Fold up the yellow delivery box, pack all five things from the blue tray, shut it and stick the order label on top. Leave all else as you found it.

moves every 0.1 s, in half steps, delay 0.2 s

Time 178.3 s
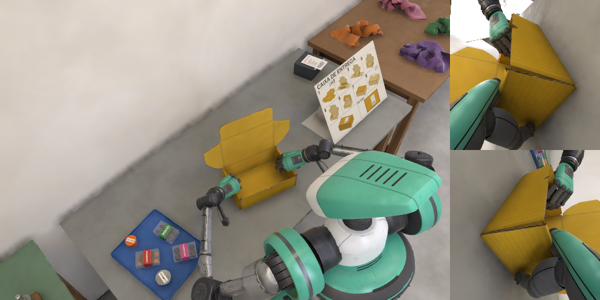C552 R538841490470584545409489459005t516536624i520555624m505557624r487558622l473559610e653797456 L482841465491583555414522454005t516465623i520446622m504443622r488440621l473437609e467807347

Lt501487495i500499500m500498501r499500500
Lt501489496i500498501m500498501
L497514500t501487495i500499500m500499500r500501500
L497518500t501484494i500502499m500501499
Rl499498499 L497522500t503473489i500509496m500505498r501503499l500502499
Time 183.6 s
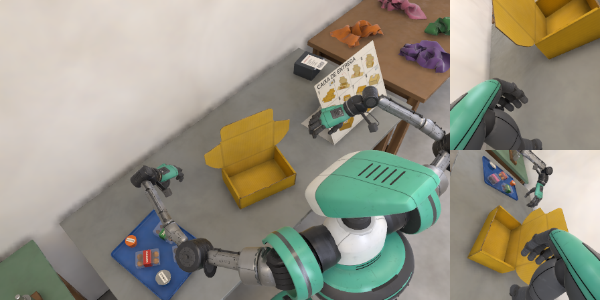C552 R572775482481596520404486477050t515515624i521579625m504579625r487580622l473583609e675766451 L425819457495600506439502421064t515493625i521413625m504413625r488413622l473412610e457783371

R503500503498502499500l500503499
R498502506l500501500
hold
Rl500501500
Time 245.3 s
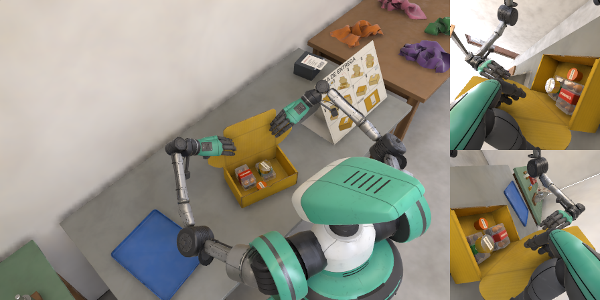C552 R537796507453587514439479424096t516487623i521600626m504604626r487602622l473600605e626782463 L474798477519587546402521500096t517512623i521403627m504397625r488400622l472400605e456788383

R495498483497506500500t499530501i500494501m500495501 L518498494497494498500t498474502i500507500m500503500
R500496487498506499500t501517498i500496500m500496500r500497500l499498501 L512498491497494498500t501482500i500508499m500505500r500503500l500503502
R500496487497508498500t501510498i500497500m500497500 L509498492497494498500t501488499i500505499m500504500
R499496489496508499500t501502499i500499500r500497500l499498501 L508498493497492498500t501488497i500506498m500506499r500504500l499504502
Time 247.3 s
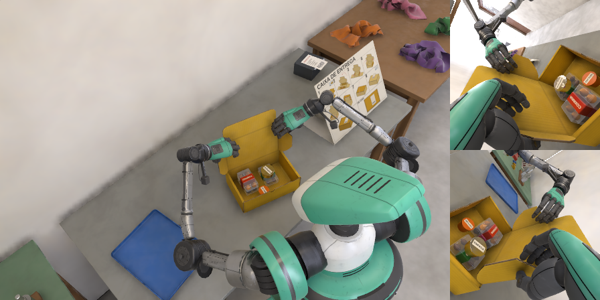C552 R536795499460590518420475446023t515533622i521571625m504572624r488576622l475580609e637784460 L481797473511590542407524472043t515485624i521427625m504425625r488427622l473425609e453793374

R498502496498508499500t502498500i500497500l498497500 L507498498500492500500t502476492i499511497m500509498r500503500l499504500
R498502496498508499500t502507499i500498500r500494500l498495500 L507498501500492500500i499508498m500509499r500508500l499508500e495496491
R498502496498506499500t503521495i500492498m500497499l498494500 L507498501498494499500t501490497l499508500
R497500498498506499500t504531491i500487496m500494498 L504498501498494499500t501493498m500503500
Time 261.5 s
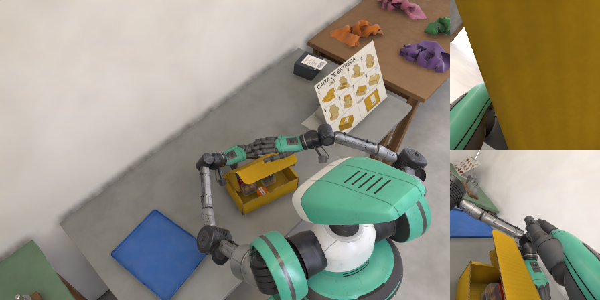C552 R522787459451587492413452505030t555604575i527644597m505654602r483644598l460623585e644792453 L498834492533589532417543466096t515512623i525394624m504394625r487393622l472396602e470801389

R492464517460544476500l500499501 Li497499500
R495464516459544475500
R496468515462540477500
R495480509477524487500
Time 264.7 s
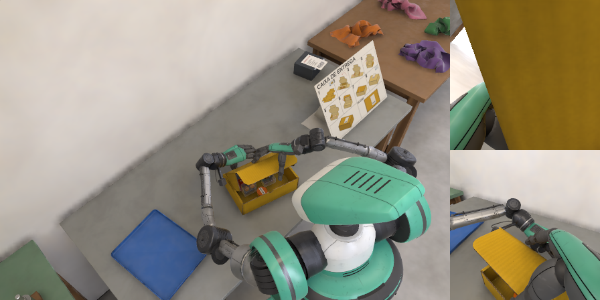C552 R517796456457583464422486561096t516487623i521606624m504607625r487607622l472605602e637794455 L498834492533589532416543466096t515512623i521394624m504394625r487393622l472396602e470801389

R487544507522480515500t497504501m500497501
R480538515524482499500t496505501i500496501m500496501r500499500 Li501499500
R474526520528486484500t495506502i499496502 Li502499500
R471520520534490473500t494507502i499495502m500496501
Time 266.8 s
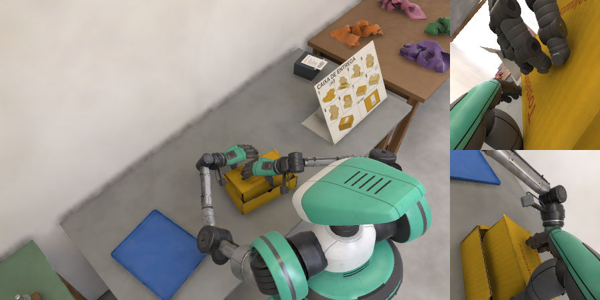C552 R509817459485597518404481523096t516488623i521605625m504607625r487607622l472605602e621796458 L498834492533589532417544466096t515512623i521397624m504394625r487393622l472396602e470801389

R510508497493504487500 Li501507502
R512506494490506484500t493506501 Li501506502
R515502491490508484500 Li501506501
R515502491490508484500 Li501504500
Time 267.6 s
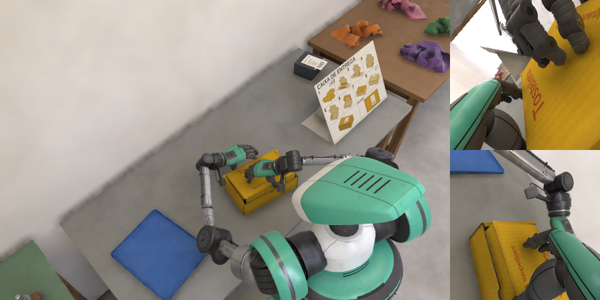C552 R513818456497599510405494531095t510493624i522598626m504607625r487607622l472605602e618795459 L498834492533589532417544466096t515512623i521406627m504394625r487393622l472396602e470801389

R506520489493504499500
R505520494493502499500i499498500 Li500498499
R504522495493500499500t501499500i500498500
R504518495494500501500i500499500 Li500497499
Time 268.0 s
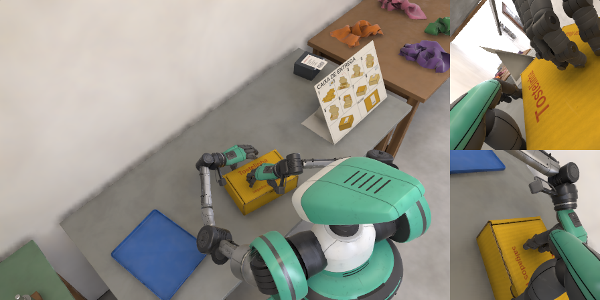C552 R514822453499600504407497536096t514488623i521595627m504607625r487607622l472605602e619797458 L498834492533589532417544466096t515512623i521405627m504394625r487393622l472396602e470801389

hold
Ri501497501 Li500498500
Ri501497501m500498501
Ri501498500m500497501
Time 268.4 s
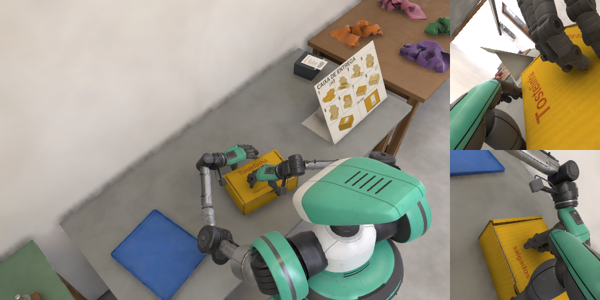C552 R514823453496600502407495537096t515488623i520597626m504608625r487607622l472605602e621798457 L498834492533589532416543466096t515512623i521402626m504394625r487393622l472396602e470801389

Ri501499500 Li500501500
Ri501500500m501497501
hold
Ri502500500m501496501 Li500501500
Li500501501
Rm501496502 Li501502501
Ri502498501m501495502 Li501500500
Li501499499
Ri501499501 Li501497499
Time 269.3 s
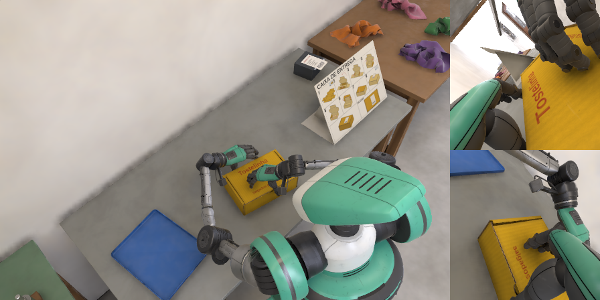C552 R514823453495600503407495537096t515488623i521597626m504608625r487607622l472605602e621798457 L499834492533589532416544466096t515512623i520403627m504394625r487393622l472396602e470801389

Ri500501500
Ri500502499m501495502 Li501497499
Ri500503499
Ri500505498m501494502
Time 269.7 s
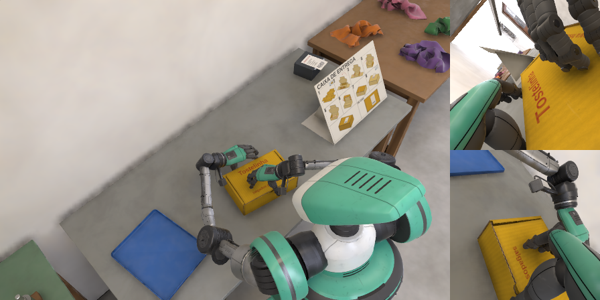C552 R514823453495600503407495537096t515488623i521596627m504607625r487607622l472605602e621798457 L498834492533589532416543466096t515512623i521402626m504394625r487393622l472396602e470801389

Ri501508497 Li500500501
Ri501510497 Li500501501
Ri501511496 Li500503501
Ri500510496
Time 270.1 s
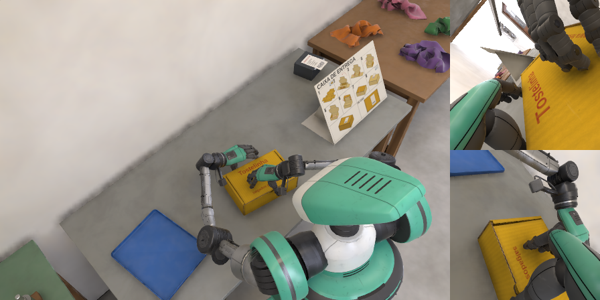C552 R514823453495600503407495537096t515488623i521597627m504607625r487607622l472605602e621798457 L498834492533589532416544466096t515512623i521399626m504394625r487393622l472396602e470801389

Ri500506498m502493501 Li500501500
Ri499503499
hold
hold
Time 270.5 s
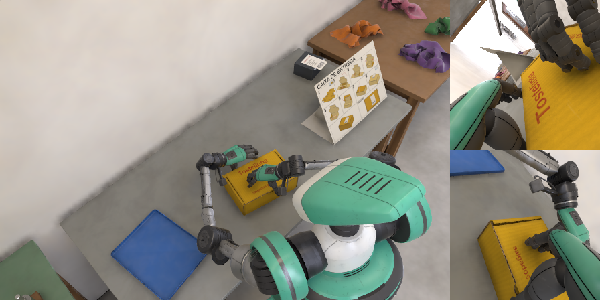C552 R514823453495600503407495537096t515488623i521605624m504607625r487607622l472605602e621798457 L498834492533589532417544466096t515512623i521402626m504394625r487393622l472396602e470801389

Rm502493502
hold
Rm502492503
hold
R501514498495498493500 Li501500500
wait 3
R510488500m501492502r500499500l500499500 L492468507i500501500
R522460507t500502501i500497501m501493501r500497500l500498501 L481434508498496503500t500495502i500502501m500503500r500503500l500502501
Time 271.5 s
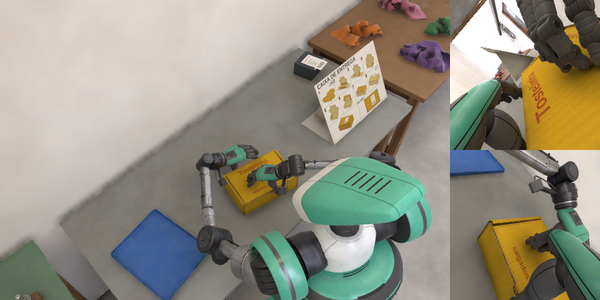C552 R514823453495600503407495536096t515488623i521606624m504607625r487607622l472605602e621798457 L498834492533589532416543466096t515512623i521402626m504394625r487393622l472396602e470801389

R540438524t500503501i500498501m499501499r500495500l500497502e528462517 L464418487493490509500i500498500m500505500r500505500l500503502
R557432535500500500500t500512503i500493502m499502499r500494500l500496502 L451420462489484514500t500493501i500500499m500505500
R556434539502500507500t500502501i500497501m499501499r500499500l500500501 L444434451488484516500t500494500i500501499m500505500r500504500
R546440542504498514500t500504500i500497500m500496499r500496500l500499501 L446456452489488514500m500505500r500504500l500503502
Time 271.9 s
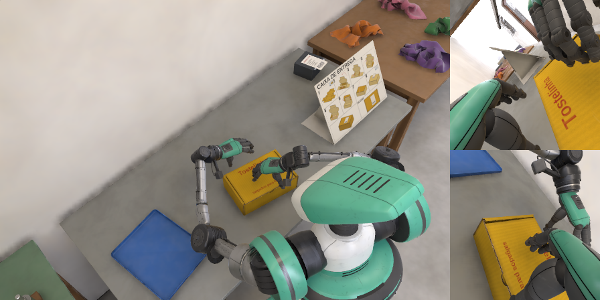C552 R521814457498600501407497536096t515490624i521604625m505602626r487603622l472603603e624794459 L492820490527591530416538460094t515508624i521401626m504397625r487397622l472398604e466797389

R537448547507498521500t500501499r500496500l500497502 L448478459490496510500t499496500i500503499m500505500r500504500l500503502e468476470
R533452549508498522500t500503500i500498499m500495500 L452490464491500505500t499494500i500504500m500505500r500504500l500505503
R531450548508498522500t500504500i501496499m500494501r500496500 L453496466493502505500t500494500i500504500m500505500r500504500l500503502
R531450545508498522500t500505500i501497498m500494500r500496500l500496502 L454496464493504505500t500495500i500505500m500505500r500505500l500504502
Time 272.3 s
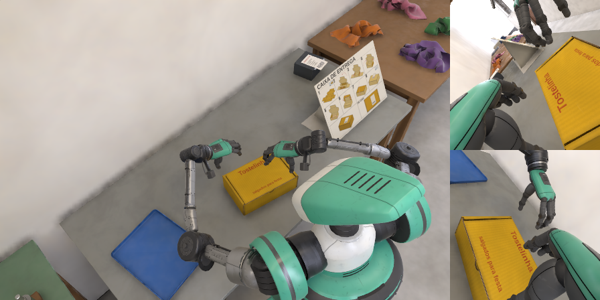C552 R530802466485599506408484535086t515496625i520596627m504599625r487598622l472600605e638788458 L480812480517595525416527452083t515502624i521405625m504403625r487402622l472401605e456792380

R531450545508498522500i500506498m500495500r500496500l500496502 L454496464493504505500t500496500m500505500r500505500l500503501
R531452545509498525500t500504500i500512498m500496500r500496500l500496502 L455496467492502507500t500495500i500504500m500505500r500507500l500505502
R532452546509498525500t500504500m500495500r500496500l500496502 L455496467492502507500t500495500i500505500m500505500r500505500
R532452546508498522500t500504500m500495500r500496500l500495501 L456496465493502505500t500495500i500505500m500505500r500505500l500506501
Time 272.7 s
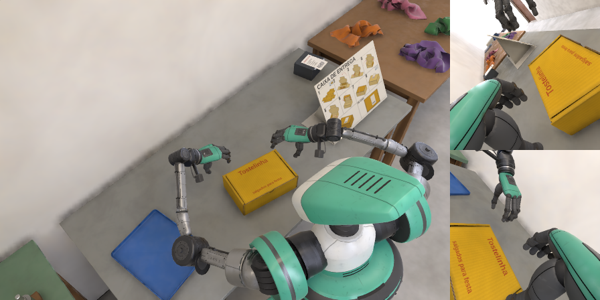C552 R535792475471595511411469532077t515501625i521594626m504593625r488594622l472595607e650784453 L471811474514597521415522453072t515496624i521410625m504409625r487407622l472406607e453789376

R531452545508498522500t500504500m500495500r500496500l500495501 L454496464493502505500t500495500i500505500m500505500r500505500l500506501
R530452546507498523500t500504500m500495500r500496500l500494500 L453496466492502507500t500496500i500505500m500505500r500505500l500505500
R530452546507498523500t500504500m500495500r500495500 L453496466492502507500t500496500i500505500m500505500r500505500l500505500
R530452546507498523500t500506500m500495500r500495500l500495500 L453496466493502505500t500496500i500505500m500505500r500505500l500505500
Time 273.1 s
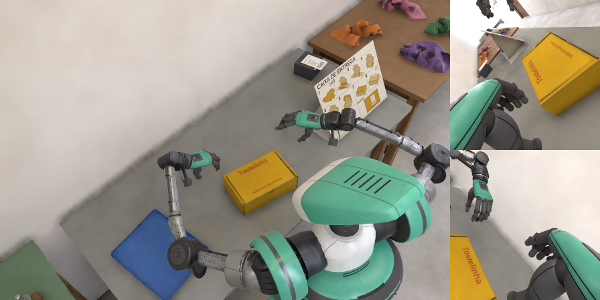C552 R542779487452586517418450528074t515506625i521604625m504586625r488589622l472588609e660779448 L460810465510598515413516453059t515490624i521416625m504415625r487414622l473414609e450787372

R531452545507498523500t500503500m500495500r500495500 L456494465493502505500t500496500i500505500m500505500r500505500l500505500
R531452545507498523500t500505500m500495500r500495500l500495500 L456496465492500507500t500496500i500505500m500505500r500505500l500505500
R530454546507498523500m500495500r500495500 L453496466492500507500t500496500i500505500m500505500r500505500l500505500e488480486
R530454546507498523500t500506500m500495500r500495500l500494500 L456496468493502505500t500496500i500504500m500505500r500505500l500504500
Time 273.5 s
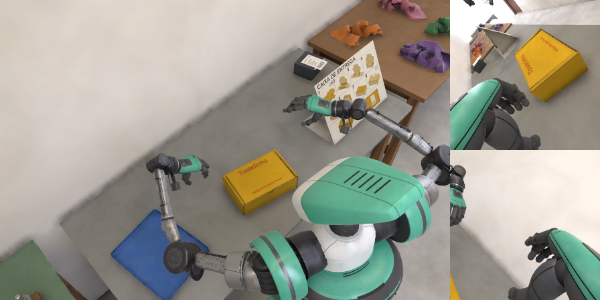C552 R549768497438576520428434524066t515511625i521604625m504580625r488583622l472582609e664777444 L450809457506599510412510454048t515485624i521422625m504421625r488420622l473420609e448784368

R530454546508498522500t500501500i500497501m500499500r500503500l500501501 L473498479t500496500i500503500r500504500
R528456542508498522500t500509499i500491502m500497499r500504500l500507500 Lt500498500m500501500
R517472526504498514500t500500499i500496501m500498500r500497500l500498500 Lt501489498i500506499m500503499
R505492509t500503500i500493500r500495500l501497499 Lt500499500i500501500m499500500
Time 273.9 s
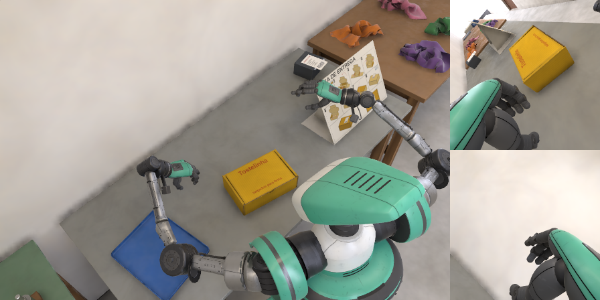C552 R555757508425562523440422518059t515515625i521602625m504576625r488580622l472579610e663782444 L442809451503600506411505454038t515481624i521427625m504427625r488426622l473424609e446781366

Rt500501500i500492499 Lt500492499i500504500m500503500
Ri500491499r500496500l500498500 Lt499504501i500497501m500499501
Rt500502500i500491499 Li500498500
Ri500489500r500497500
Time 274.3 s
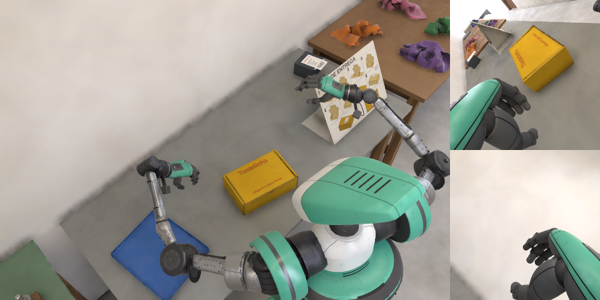C552 R556755510423559523444419517050t515518624i521593626m504574625r488577622l473577609e660785445 L442809452503600506411505454032t515476624i521430625m504428625r488427622l473425609e446781366

Ri500488500 Lt500502500
Ri500495500m500499500
Rt501513498i500496500m500496499
Rt500501500i500497500m499500500 L500498500 B500498501
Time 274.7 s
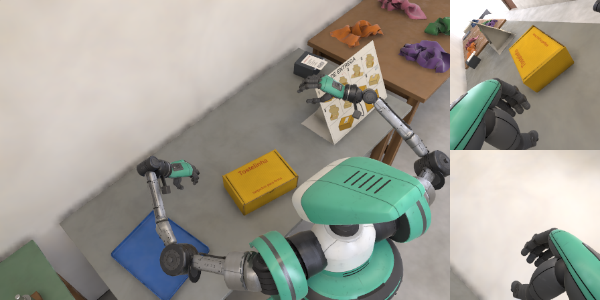C552 R556755510423559523443419517041t515520624i521578625m504573625r488574622l472576609e660785445 L442809452503600506411505454036t514479624i521428625m504427626r488427622l473425609e446781366

Rt500504500i500496500m500499500 B502491504
Rt499494501i500496500m500502500 B505481508
Rm500501500 B508469513
B510458517
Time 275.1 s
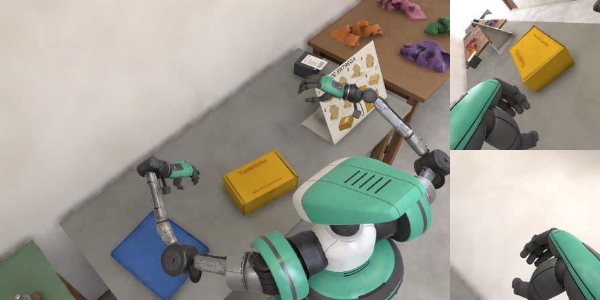C552 R556755510423559523443419517034t515525624i521575625m504572625r488574622l472576609e661785446 L443809451503600506412506454036t515479624i521428625m504427626r488427622l473425609e447781366

Rt500498500 B512449520
L506498502499500502500 B514444523
B515440525
B516438526
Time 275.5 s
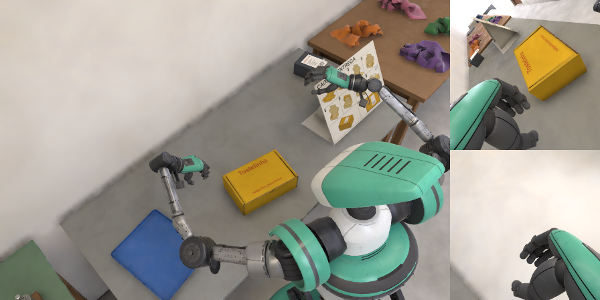C552 R564755523421559518442419513037t515521624i521573625m504573625r488574622l472576609e670785462 L454809458502600506414505449036t515479624i521428625m504427626r488427622l473425609e460781371

B516438526
B515441525
B513446522
L497500497 B511453519
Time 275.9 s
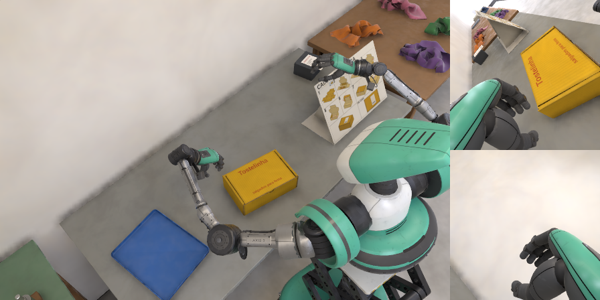C552 R572755541420559512442419509037t515521624i521573625m504573625r488574622l472576609e683785487 L468809467501600506419505442036t515479624i521428625m504427626r488427622l473425609e481781381

B509462516
B507472512
B504484507
B501493503
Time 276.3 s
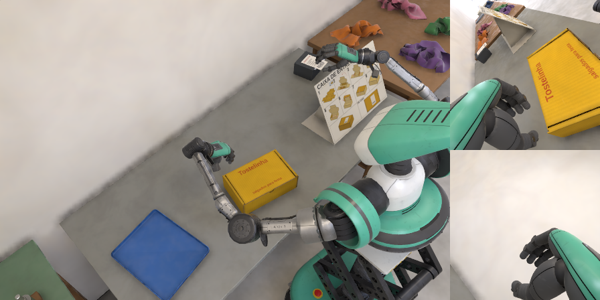C552 R577755553420559508441419506037t515521624i521573625m504573625r488574622l472576609e692785508 L477809473501600506422504438036t515479624i521428625m504427626r488427622l473425609e496781389

B500493503
R498496494 B500485506
B501474511
B502463514
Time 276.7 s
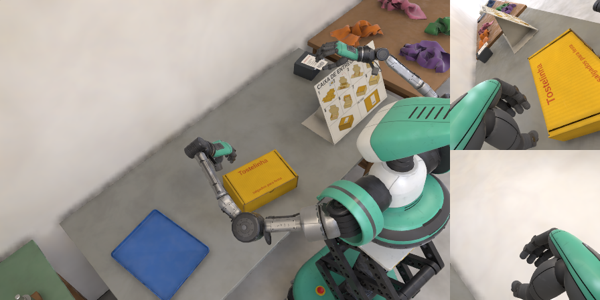C552 R577755555420559507441419505037t515521624i521573625m504573625r488574622l472576609e694785513 L479809474501600507423505437036t515479624i521428625m504427626r488427622l473425609e500781392

B502455517
B502450520
B502446522
B502443523
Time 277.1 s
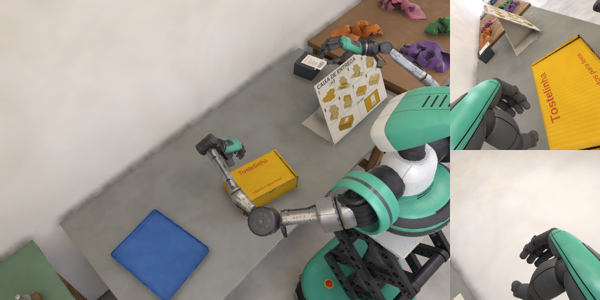C552 R585755565419559503441419502037t515521624i521573625m504573625r488574622l472576609e701785525 L490809479501600506426505433036t515479624i521428625m504427626r488427622l473425609e512781396

B502441524
B503441524
B503444522
B502448520
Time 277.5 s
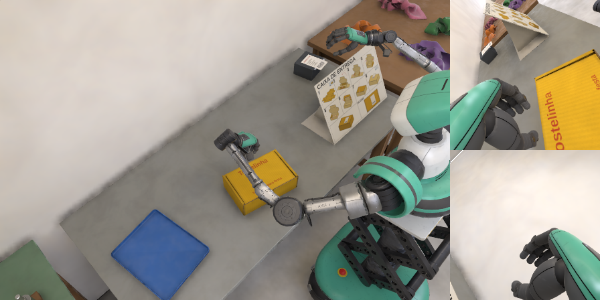C552 R593755578419559497441419498037t515521624i521573625m504573625r488574622l472576609e712785547 L504809486500600506431505428036t515479624i521428625m504427626r488427622l473425609e532781404

B501454519
B501462516
B501471512
B501480508
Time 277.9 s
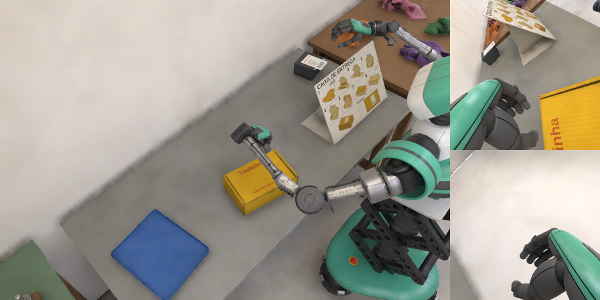C552 R600755590420559492441419494037t515521624i521573625m504573625r488574622l472576609e720785567 L517809493500600506435505424036t515479624i521428625m504427626r488427622l473425609e550781414

B501489504
B500495502
B498492503
B497484506
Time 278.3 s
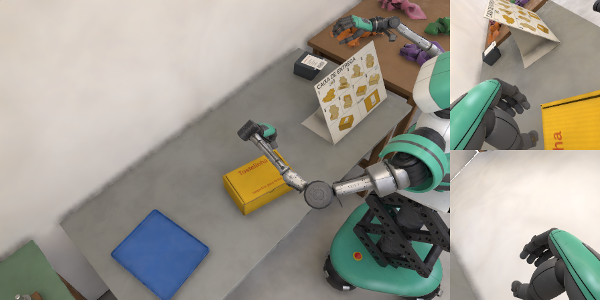C552 R602755595420559490441419493037t515521624i521573625m504573625r488574622l472576609e723785576 L521809496500600506437505423036t515479624i521428625m504427626r488427622l473425609e558781418

B496474510
B494467512
B493460515
B493455517
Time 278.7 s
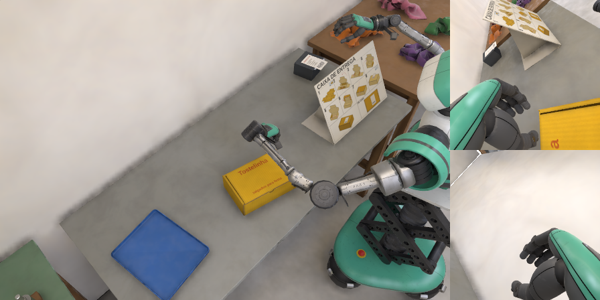C552 R603755596420559489441419492037t515521624i521573625m504573625r488574622l472576609e726785581 L524809496500600507438505421036t515479624i521428625m504427626r488427622l473425609e564781420

B493451519
B492449519
B491447520
B491446520
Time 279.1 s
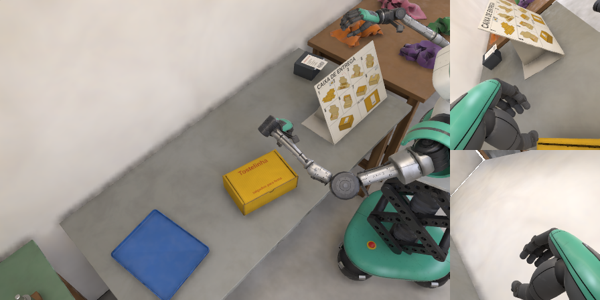C552 R613755607421559485442419489037t515521624i521573625m504573625r488574622l472576609e735785596 L540809502499600506443505418036t515479624i521428625m504427626r488427622l473425609e581781427

B492446520
B492449519
B492453518
B493458516
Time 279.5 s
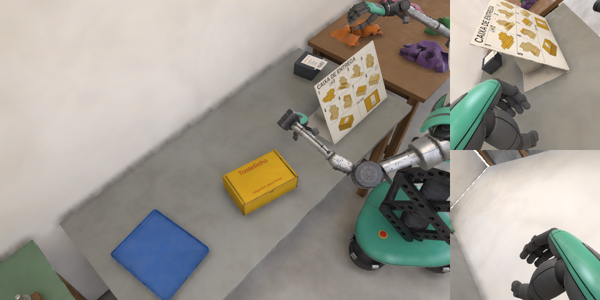C552 R623755619422559480443419485037t515521624i521573625m504573625r488574622l472576609e745785615 L556809510499600506448505415036t515479624i521428625m504427626r488427622l473425609e601781437

B494464514
B495471511
B496478509
B498486505
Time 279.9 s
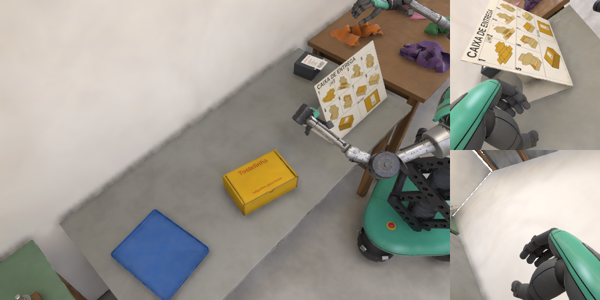C552 R629755628423559476444419483037t515521624i521573625m504573625r488574622l472576609e751785630 L568809516499600506452505412036t515479624i521428625m504427626r488427622l473425609e617781446

hold
hold
hold
hold
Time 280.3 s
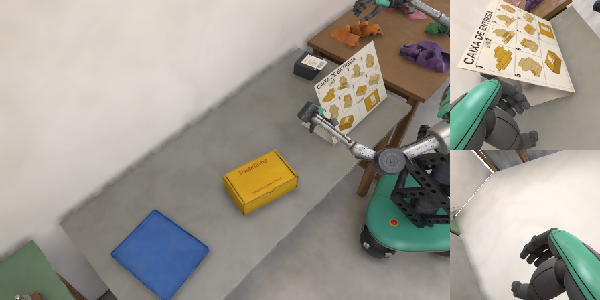C552 R631755631423559475444419482037t515521624i521573625m504573625r488574622l472576609e754785636 L571809518498600506453505412036t515479624i521428625m504427626r488427622l473425609e622781449

hold
hold
hold
hold
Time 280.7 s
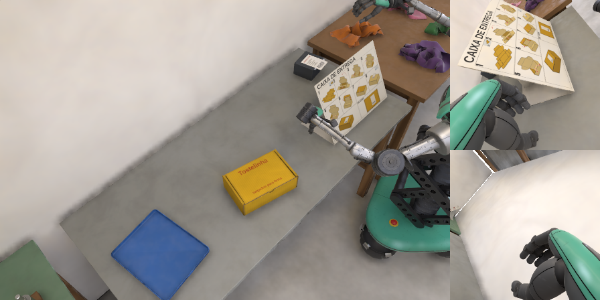C552 R631755630423559475444419482037t515521624i521573625m504573625r488574622l472576609e754785636 L570809518499600506453505412036t515479624i521428625m504427626r488427622l473425609e622781449

hold
hold
R494544514
R488590529
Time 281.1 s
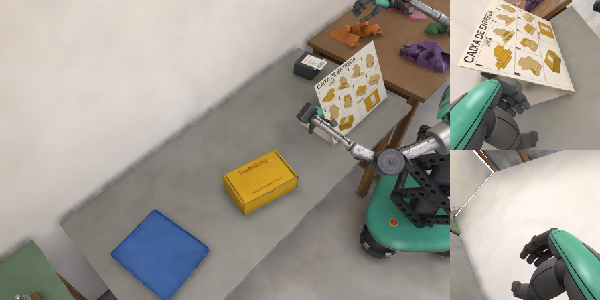C552 R631755630423559475444419482037t515521624i521573625m504573625r488574622l472576609e754785636 L570809518499600506453505412036t515479624i521428625m504427626r488427622l473425609e622781449

R486610536500498500500
R486610536e485556473
R487608533e483550472
R487608533500500500500e479548471
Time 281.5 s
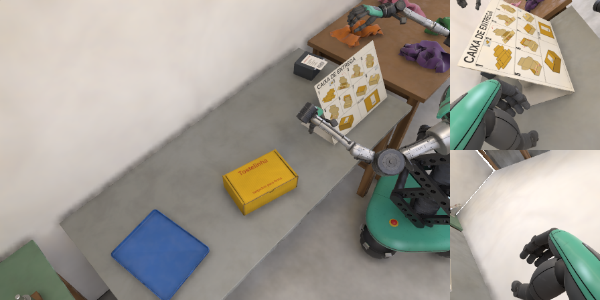C552 R629770635423559475444419482037t515521624i521573625m504573625r488574622l472576609e752794632 L570809518499600506453505412036t515479624i521428625m504427626r488427622l473425609e622781449

R487606533500498500500e473544473
R485608534e467538475
R486606536e463530474
R487598533e460522479
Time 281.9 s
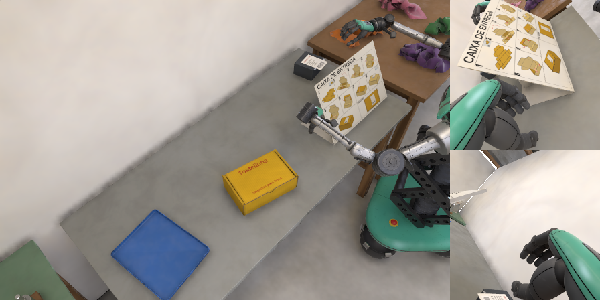C552 R625797644423558474445419481037t515521624i521573625m504573625r488574622l472576609e747805626 L571809518499600506453505412036t515479624i521428625m504427626r488427622l473425609e622781449

R493560519
R497522505
hold
R502498499
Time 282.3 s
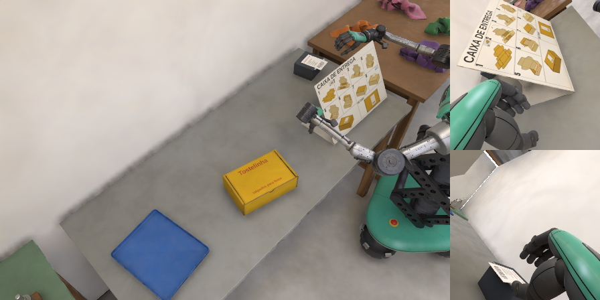C552 R623814649423558473445419481037t515521624i521573625m504573625r488574622l472576609e740810621 L570809518499600506453505412036t515479624i521428625m504427626r488427622l473425609e622781449

R499502498499500502500t500502500i500498500m500498500r500497500l500497500
R484532495495500512500t500504500m500499500
R465562490492498521500t500502500m500498500
R453562483492498523500t500501500m500499500r500497500l500497500
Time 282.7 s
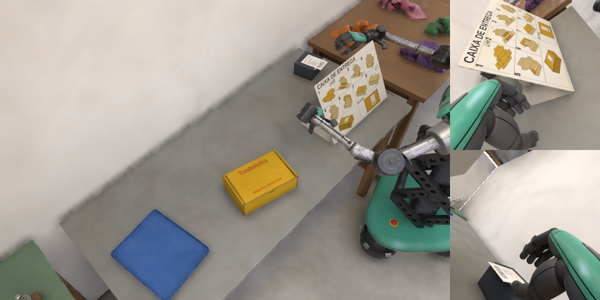C552 R622815649422557473446418481035t515521624i521572625m504572625r488572622l472574609e739810621 L571809518499600506453505412036t515479624i521428625m504427626r488427622l473425609e622781449

R450546480495500516500t500505499i500497500m500498500r500495500l500495500
R452526481t500504500i500495500m500496500
R457510484501500502500t500504500i500495500m500495500r500495500l501495500
R467502487t500502501i500495500m500495500l501496500
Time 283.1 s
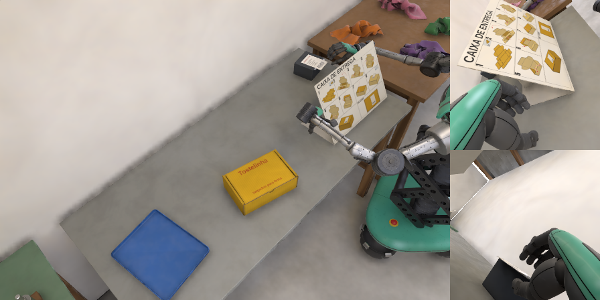C552 R613826646416545470458410485031t515524624i521570625m504571625r488569622l472571609e725814613 L570809518499600506453505412036t515479624i521428625m504427626r488427622l473425609e622781449

R476500491t500503500i500496500m500495500
R488500495t500501500i500499500m500499500r500499500l500499500
Rt500506498i500497499m500498499
R501498502t500501500i500499500m500499500
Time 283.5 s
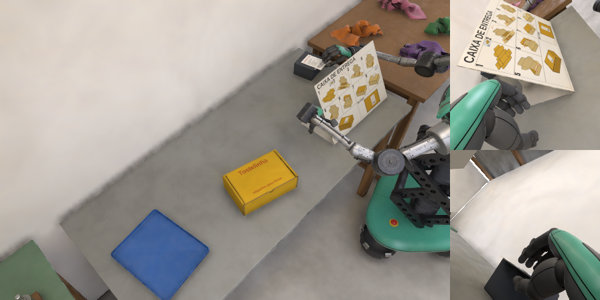C552 R605827643415544470459410485021t515528625i521564625m504565625r488564622l473565609e718812612 L570809518499600506453505412036t515479624i521428625m504427626r488427622l473425609e622781449

Rt500505499i500497499r500495500l500495500
Rt500499501i500500501r500497500l500498500
Rt500503500i500496500m500496500r500494500l500495500
Rt500502501m500495500r500494500l500495500
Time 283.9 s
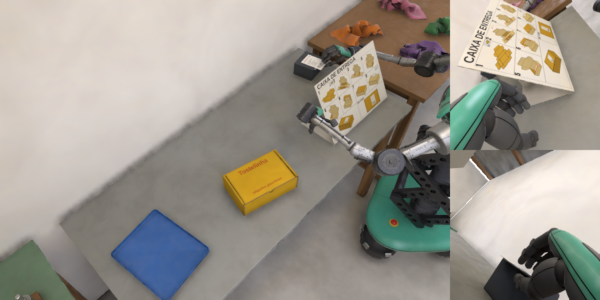C552 R605827643415544470459410485015t515532624i521561625m504563625r488561622l472563609e717812612 L570809518499600506453505412036t515479624i521428625m504427626r488427622l473425609e622781449

Rt500503500i500495500m500495500
Rt500503500i500495500m500495500r500494500l500495500
Rt500504500i500495500m500495500l500495500
Rt500504500i500495500m500495500
